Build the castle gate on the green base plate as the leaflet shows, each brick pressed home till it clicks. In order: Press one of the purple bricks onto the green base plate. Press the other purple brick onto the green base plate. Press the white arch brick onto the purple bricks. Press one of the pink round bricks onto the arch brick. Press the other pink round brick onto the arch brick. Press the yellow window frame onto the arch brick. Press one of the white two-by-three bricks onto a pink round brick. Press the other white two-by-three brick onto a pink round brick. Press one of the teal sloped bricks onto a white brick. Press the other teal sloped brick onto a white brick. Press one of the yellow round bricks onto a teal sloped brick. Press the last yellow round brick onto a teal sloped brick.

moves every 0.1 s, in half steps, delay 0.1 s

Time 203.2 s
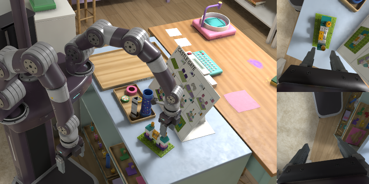C542 R459797460499600500561500579094e439673469 L559801512500600500570500571065e515694534

L467418507
L444434511
L430452516
L432474515
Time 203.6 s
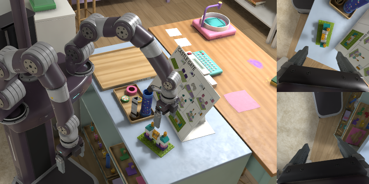C542 R459797460499600500561500579094e439674469 L550783514501600500570500571094e502677539

L447490510
L463498507
L476500506
hold
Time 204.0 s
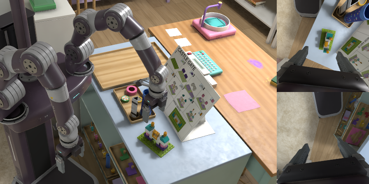C542 R459797460499600500561500579094e439674469 L540781516500600500570500571094e497674540

L493498502
hold
hold
hold
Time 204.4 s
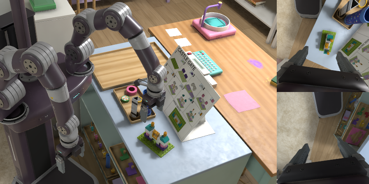C542 R459797460499600500561500579094e439674469 L539781516500600500570500571094e497673540

hold
hold
hold
hold
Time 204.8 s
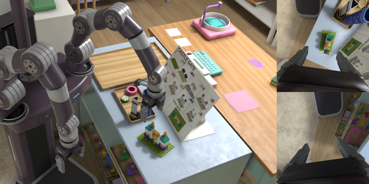C542 R459797460499600500561500579094e439674469 L539781516500600500570500571094e497673540

hold
hold
hold
hold
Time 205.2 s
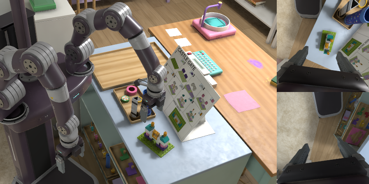C542 R459797460499600500561500579094e439674469 L539781516500600500570500571094e497673540

done
